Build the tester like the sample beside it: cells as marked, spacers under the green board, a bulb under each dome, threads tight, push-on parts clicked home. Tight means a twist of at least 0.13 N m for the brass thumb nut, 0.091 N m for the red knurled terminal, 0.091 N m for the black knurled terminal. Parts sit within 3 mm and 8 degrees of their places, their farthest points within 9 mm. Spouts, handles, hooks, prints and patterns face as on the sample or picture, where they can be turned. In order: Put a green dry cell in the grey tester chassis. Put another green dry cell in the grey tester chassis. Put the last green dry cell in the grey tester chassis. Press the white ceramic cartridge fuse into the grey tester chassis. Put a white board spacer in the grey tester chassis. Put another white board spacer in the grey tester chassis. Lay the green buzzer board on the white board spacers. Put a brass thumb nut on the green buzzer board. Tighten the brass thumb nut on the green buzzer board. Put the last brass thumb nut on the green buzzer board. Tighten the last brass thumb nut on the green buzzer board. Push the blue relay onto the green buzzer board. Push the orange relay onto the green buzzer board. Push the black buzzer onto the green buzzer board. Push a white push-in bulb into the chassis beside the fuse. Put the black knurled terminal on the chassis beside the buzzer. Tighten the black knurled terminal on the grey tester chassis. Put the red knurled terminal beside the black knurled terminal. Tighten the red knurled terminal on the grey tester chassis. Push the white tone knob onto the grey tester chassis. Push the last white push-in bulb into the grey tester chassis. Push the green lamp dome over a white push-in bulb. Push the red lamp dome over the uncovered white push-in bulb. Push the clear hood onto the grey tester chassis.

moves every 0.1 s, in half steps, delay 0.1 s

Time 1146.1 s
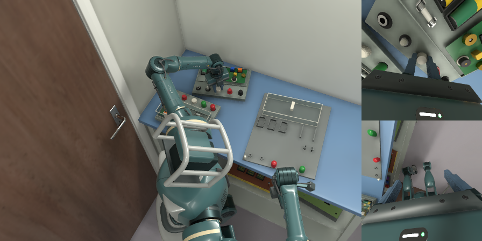C556 R539840375500600501514501401110e536796301 L486892546499600501594501533026e425805518

hold
L502502500
L502500498
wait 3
L502500500500500500510
L502500500500500500507
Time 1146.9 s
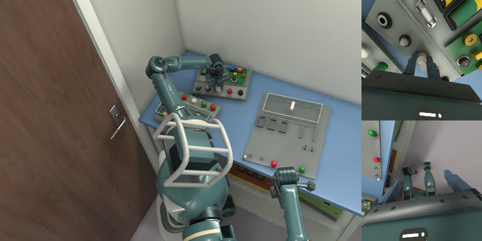C556 R539840375500600501514501401110e536796301 L486892546499600501594501533026e425805518

hold
hold
L498494500
L498486500
L500470500
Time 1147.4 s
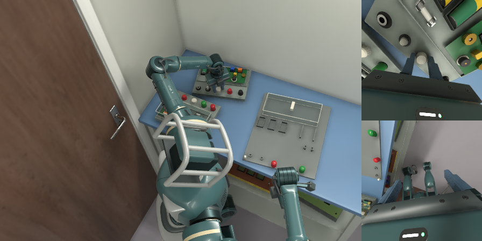C556 R539840375500600501514501401110e536796301 L486892546499600501594501533033e425805518

L500452500
L500442500
L500438500
L500448500
L500464500
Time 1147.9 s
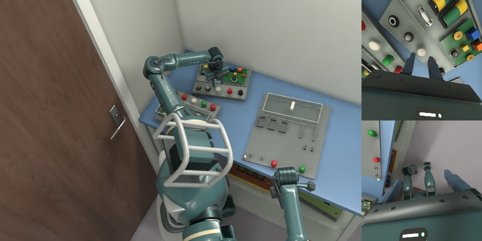C556 R539840375500600501514501401110e536796301 L486879546499600501594501533033e422802515

L500480500
hold
hold
hold
hold
B500499501
